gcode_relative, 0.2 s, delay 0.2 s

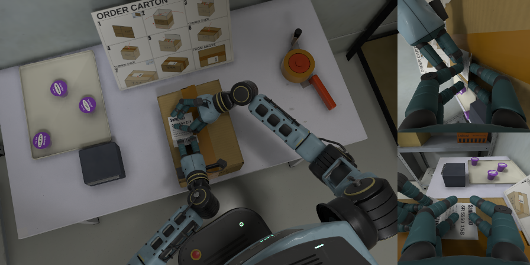R 517 -66 153, 27 83 -50, 95 -31 0, 20, tips 18 -18 131, 19 18 131, -19 18 131, -19 -17 131. L 447 -48 156, 82 -27 -50, -48 15 -87, 8, tips 18 17 130, 19 -8 128, -19 -6 128, -19 16 130. Base. Camera 207 61 1250, 22 -14 -97, -54 -84 0

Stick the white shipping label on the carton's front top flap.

T1 G91 G1 X0.3 Y-0.1 Z-0.2 A0.0 B0.0 C0.0 S20.5
T2 G91 G1 X0.2 Y-0.1 Z0.3 A0.0 B0.0 C0.0 S14.8
T2 M100 (thumb) 0.0 6.2 0.3
T2 M100 (index) 0.0 -9.8 0.6
T2 M100 (middle) 0.0 -9.5 0.7
T2 M100 (ring) 0.0 6.1 0.5
